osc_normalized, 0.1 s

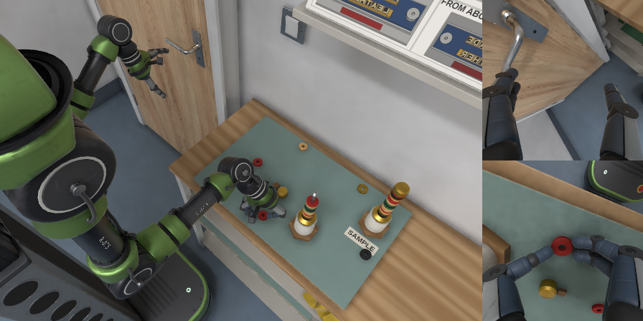R 430 -291 818, 2 -5 -100, -42 91 -5, 26, tips 0 -22 129, 12 21 131, -12 21 131. L 530 258 997, 64 10 -76, -61 -53 -59, 126, tips 0 75 145, 12 -74 147, -12 -74 147. Base. Camera 80 -552 1775, 39 39 -83, 68 -73 -2

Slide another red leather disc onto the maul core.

[0.000, 0.000, 0.000, 0.000, 0.000, 0.000, 0.75, 0.000, 0.012, 0.000, 0.000, -0.012, 0.000, 0.000, -0.012, 0.000, 0.000, 0.000, 0.000, 0.000, 0.000, 0.000, -1.00, 0.000, 0.000, 0.000, 0.000, 0.000, 0.000, 0.000, 0.000, 0.000, 0.000, 0.000, 0.000]
